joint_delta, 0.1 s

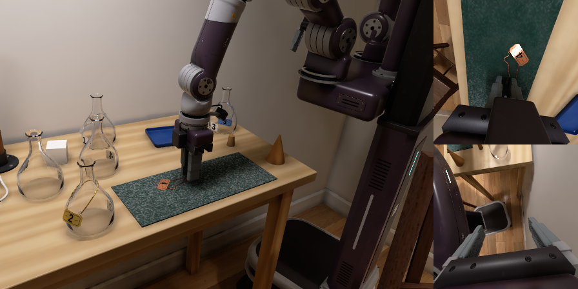R joints 4 -8 18 140 42 39 59, 266 -107 226, 1 42 -91, 99 -12 -5, 94. L joints 75 46 16 98 -1 20 1, 163 577 28, 0 1 -100, 97 -25 -1, 18. Torso joints 678. Base. Camera -332 1117 477, 55 -70 -45, -75 -65 10

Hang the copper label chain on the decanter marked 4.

L496510504495478490529500 B500500500
